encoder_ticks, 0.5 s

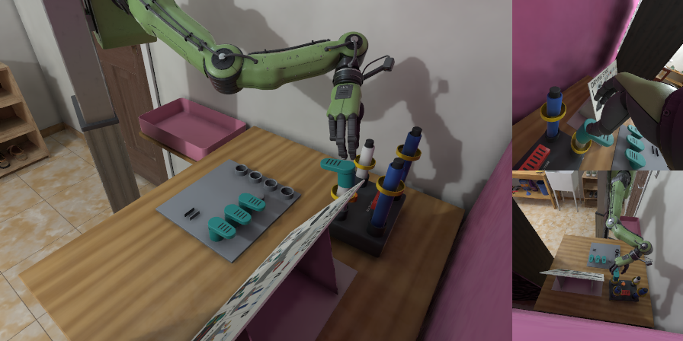R joints 28 62 61 -110 111, 333 -743 270, -2 -34 -94, -84 -51 20, 52, tips 15 13 125, 23 80 125, 6 80 125, -10 40 66. Torso joints 773. Base. Camera -148 -1140 662, 40 68 -61, 86 -51 0
2366,2748,2745,797,3315,52,15,13,125,23,80,125,6,80,125,-10,40,66,773,0,0,2048

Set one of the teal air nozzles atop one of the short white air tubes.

2257,2758,2847,804,3406,51,15,14,125,23,80,125,6,80,125,-10,40,66,773,0,0,2048
